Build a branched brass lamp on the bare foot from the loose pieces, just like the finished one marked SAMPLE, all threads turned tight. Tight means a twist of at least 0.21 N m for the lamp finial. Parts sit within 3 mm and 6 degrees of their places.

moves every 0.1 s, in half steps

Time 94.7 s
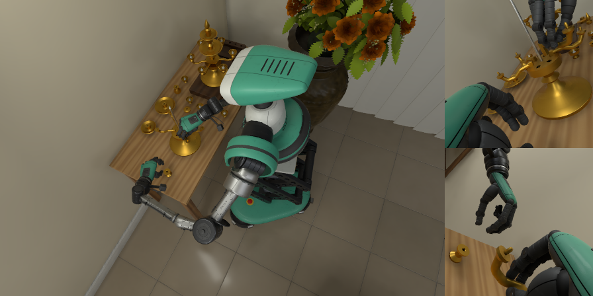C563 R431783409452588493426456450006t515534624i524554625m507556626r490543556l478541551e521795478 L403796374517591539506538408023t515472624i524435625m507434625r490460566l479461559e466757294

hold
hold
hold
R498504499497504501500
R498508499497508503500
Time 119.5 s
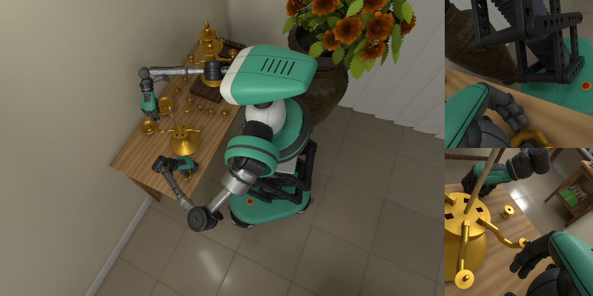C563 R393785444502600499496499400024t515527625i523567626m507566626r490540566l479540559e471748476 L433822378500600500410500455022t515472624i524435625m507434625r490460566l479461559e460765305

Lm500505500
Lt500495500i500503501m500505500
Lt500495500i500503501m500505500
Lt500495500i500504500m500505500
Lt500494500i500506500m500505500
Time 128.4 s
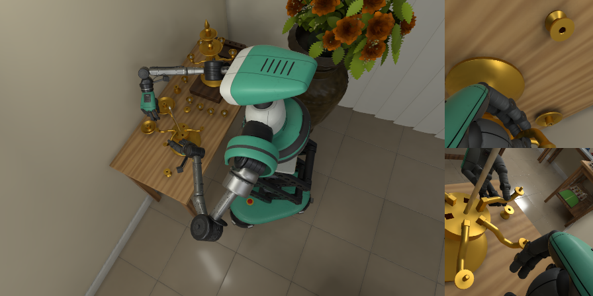C563 R393785444502600499496499400024t515527625i523567626m507566626r490540566l479540559e471748476 L414791405419506559484402488005t514463625i523444625m506443626r490457556l478458551e465757295

hold
hold
L502502501497500501500
L502504501497500503500
L502504501497500503500
hold
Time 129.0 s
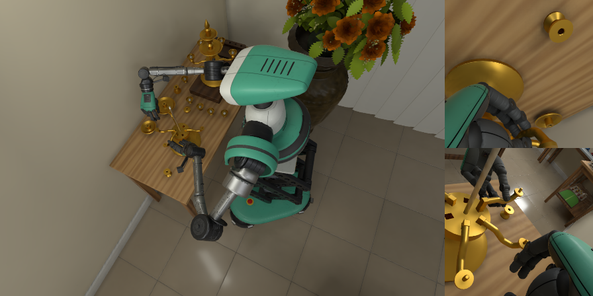C563 R393785444502600499496499400024t515527625i523567626m507566626r490540566l479540559e471748476 L414791405419506559485402489005t515463625i523444626m506444626r490457556l478458551e465758295

hold
L500500500
hold
hold
hold
L498498499
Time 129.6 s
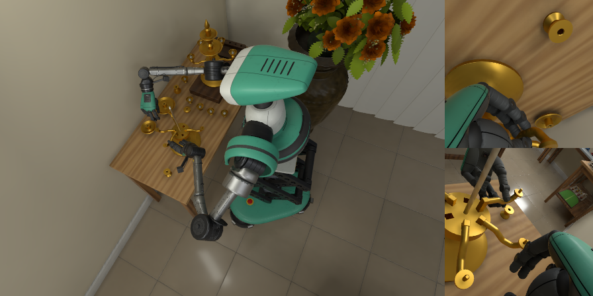C563 R393785444502600499496499400024t515527625i523567626m507566626r490540566l479540559e471748476 L414792405419506559485402490005t515463625i523444626m506444626r490457556l478458551e465758295

L499498497497500501500
hold
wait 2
L500498500
L502500501497500501500
hold
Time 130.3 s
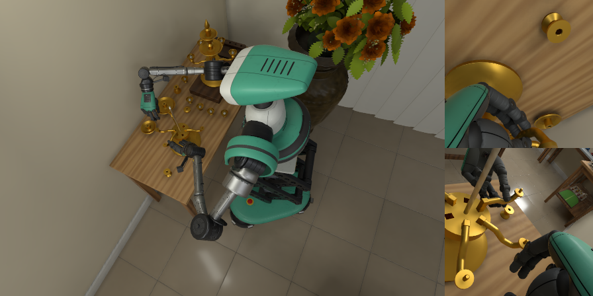C563 R393785444502600499496499400024t515527625i523567626m507566626r490540566l479540559e471748476 L414792405419506559486401491005t515463625i523444626m505444626r490457556l478458551e465758295

L502500501497500503500
L502502501
L502502501497500501500
L500502500497500501500t500479492i498512495
L500500500497500501500
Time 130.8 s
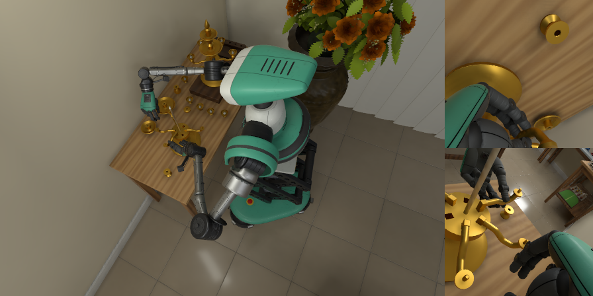C563 R393785444502600499496499400024t515527625i523567626m507566626r490540566l479540559e471748476 L414792405419506558487401493005t515463625i523444626m505444626r490457556l478458551e465758296

hold
hold
L500502500
L500504500
L500506500
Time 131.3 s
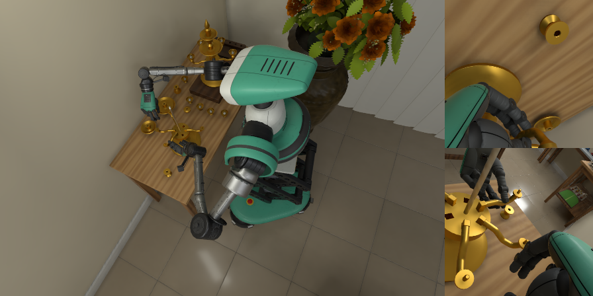C563 R393785444502600499496499400024t515527625i523567626m507566626r490540566l479540559e471748476 L414793405419506558488401494004t515463625i524444625m505444626r490457556l478458551e465759296

L502504501
L501504498
L501504498
L501506498
hold
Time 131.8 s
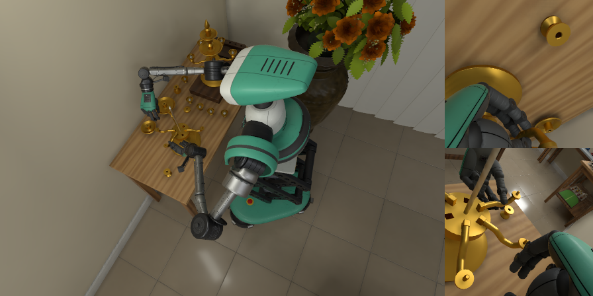C563 R393785445502600499496499400024t515527625i523567626m507566626r490540566l479540559e471748476 L414794405419506558488401494004t515463625i524444625m505444626r490457556l478458551e465759296

L500504500
L500504500
L500506500
hold
hold
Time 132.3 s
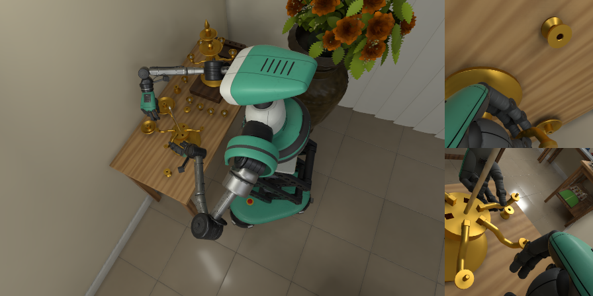C563 R393785444502600499496499400024t515527625i523567626m507566626r490540566l479540559e471748476 L414796405419506558488401494004t515464625i524444625m505444626r490457556l478458551e465760296

hold
R497472510503504499500t500501500i501499500 L502502501t500489497i499506498m500505498
R496444520507508498500 Lt499500500i500501500m500501500
R492418533509514499500 Lt500501500i500499500m500499500
R490410541511520497500 L500498500t500501500i500498500m500498500
